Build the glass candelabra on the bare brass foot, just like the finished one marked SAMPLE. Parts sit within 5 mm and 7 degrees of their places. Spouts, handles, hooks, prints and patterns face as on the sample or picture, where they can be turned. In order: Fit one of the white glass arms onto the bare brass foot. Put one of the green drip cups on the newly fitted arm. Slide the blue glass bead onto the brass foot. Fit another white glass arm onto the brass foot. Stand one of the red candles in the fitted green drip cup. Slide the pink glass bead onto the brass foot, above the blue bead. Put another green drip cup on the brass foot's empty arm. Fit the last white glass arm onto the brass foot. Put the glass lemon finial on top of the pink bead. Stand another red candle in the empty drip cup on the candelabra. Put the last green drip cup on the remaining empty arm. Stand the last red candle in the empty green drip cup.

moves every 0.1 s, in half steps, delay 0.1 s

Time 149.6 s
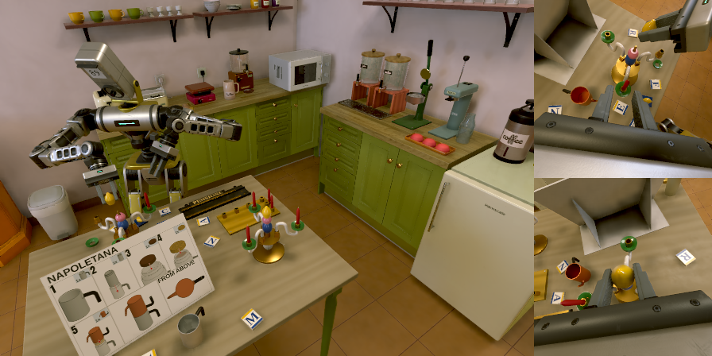C533 R350667468538569439415500447032e262646523 L383656499460574445420501560030e454643575

R504520499 L600508542500464500500
L600512542500462500500
L601518544500464500500e477424622
L599522545500464500500
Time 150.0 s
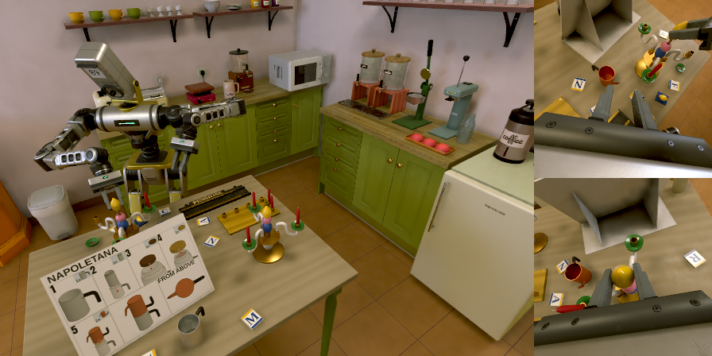C533 R352672468540569439416500446032e264649523 L405657509476573436407501536030e456624605

L598526543500462500500
L596532543500462500500
L596536543500464498500
L594538544500464498500
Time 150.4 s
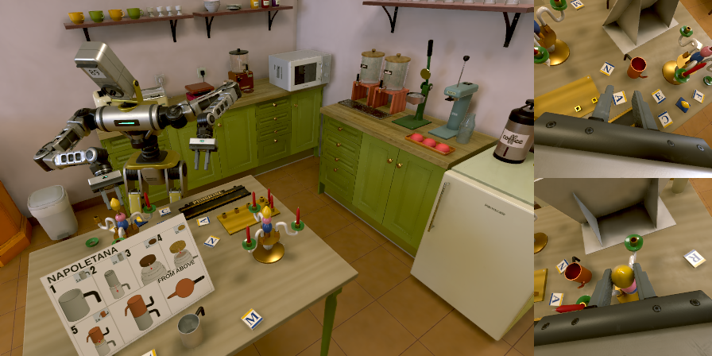C533 R352672468540569439416500446032e263649523 L426663518494573432400500509030e448613625

L594542544500464500500
L592546542500464500500
L590550543500464500500
L590550543500464498500
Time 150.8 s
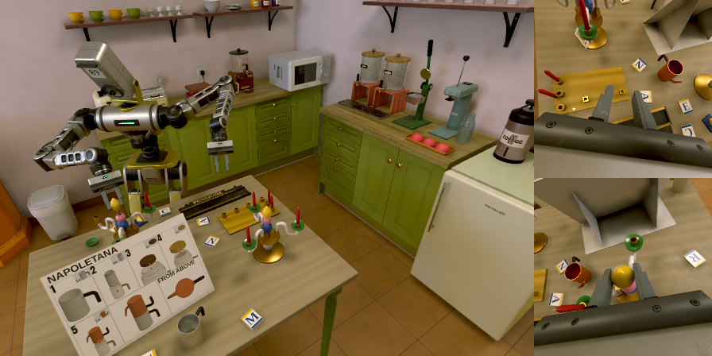C533 R352672468539569439416500446032e263649523 L447672528513573432402500482030e443609633

L590550543500464498500
L590550543500464500500
L588552543498464500500
L586554542500464500500
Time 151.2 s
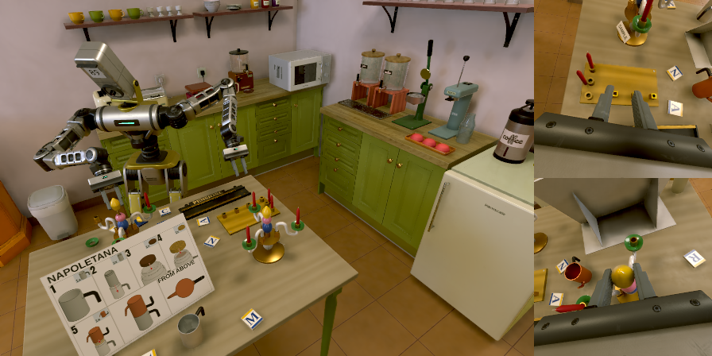C533 R352671468539569439416500446032e263648523 L466684537530572438410500456030e442614636

L579556531500470500500
L568558517500476498500
L546550504500486498500
L525536494500494500500
